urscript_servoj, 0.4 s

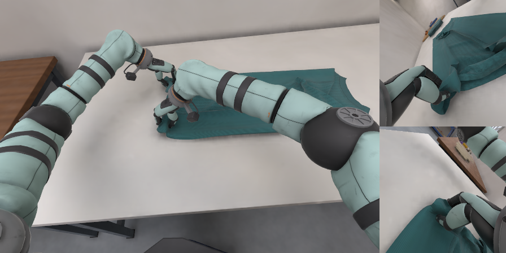R joints 97 2 -75 53 119 -66 -20, 476 219 812, 1 -6 -100, -19 98 -6, 1, tips 15 38 101, 18 51 104, 3 51 104. L joints 58 51 -26 67 114 -82 -26, 641 280 823, 5 -8 -100, -51 86 -9, 2, tips 12 -33 103, 14 -48 105, 4 -47 104. Torso joints 166. Base. Head 18 42. Camera 189 28 1269, 53 23 -81, 30 -95 -7
servoj([1.6863, 0.0363, -1.3029, 0.9199, 2.0702, -1.1490, -0.3496]) # right
rq_move(253) # right
set_thumb([0.015, 0.038, 0.101]) # right
set_index([0.018, 0.051, 0.104]) # right
set_middle([0.003, 0.051, 0.104]) # right
servoj([1.0168, 0.8949, -0.4477, 1.1653, 1.9854, -1.4345, -0.4531]) # left
rq_move(248) # left
set_thumb([0.012, -0.033, 0.103]) # left
set_index([0.014, -0.048, 0.105]) # left
set_middle([0.004, -0.047, 0.104]) # left
set_torso([0.166])
set_base([0.000, 0.000, 0.0000])
set_head([0.3149, 0.7331])

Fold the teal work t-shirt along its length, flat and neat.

servoj([1.6824, 0.0426, -1.3071, 0.9308, 2.0645, -1.1479, -0.3457]) # right
rq_move(255) # right
set_thumb([0.016, 0.056, 0.092]) # right
set_index([0.017, 0.034, 0.097]) # right
set_middle([0.004, 0.043, 0.101]) # right
servoj([1.0172, 0.8958, -0.4476, 1.1660, 1.9857, -1.4347, -0.4521]) # left
rq_move(255) # left
set_thumb([0.016, -0.058, 0.090]) # left
set_index([0.017, -0.030, 0.097]) # left
set_middle([0.004, -0.039, 0.100]) # left
set_base([0.000, 0.000, -0.0004])
